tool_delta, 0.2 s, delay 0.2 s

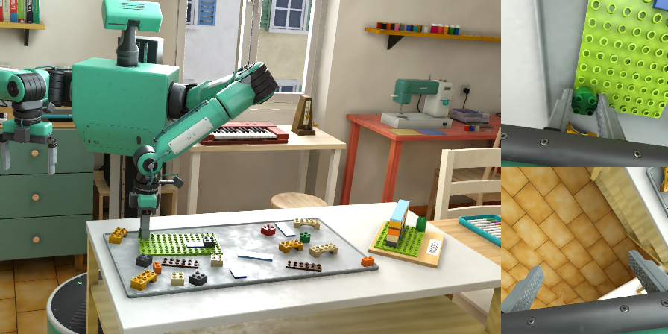R -529 514 1493, 1 100 -1, 100 -1 -9, 110. L -236 702 1576, 0 100 -1, 24 -1 -97, 30. Base. Camera 1514, 3 29 96, 100 -9 0

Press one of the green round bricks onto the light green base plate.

R498500501500500500500 L500500502501501500512
